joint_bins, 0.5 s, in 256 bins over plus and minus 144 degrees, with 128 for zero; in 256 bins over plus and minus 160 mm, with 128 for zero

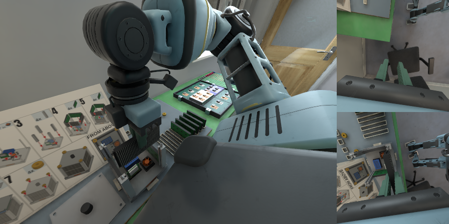R joints -18 132 80 131 125 -86 -1, 335 -173 1054, 1 4 -100, -99 16 0, 11. L joints 150 79 -84 122 116 -116 126, 346 382 1083, 0 0 -100, -97 25 0, 26. Torso joints 364. Base. Head -55 38. Camera 178 -70 1278, 45 -65 -62, -82 -57 0

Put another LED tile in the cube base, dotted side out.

125 128 126 131 124 131 130 0 128 128 128 128 128 128 128 60 128 128 128 128 128 128
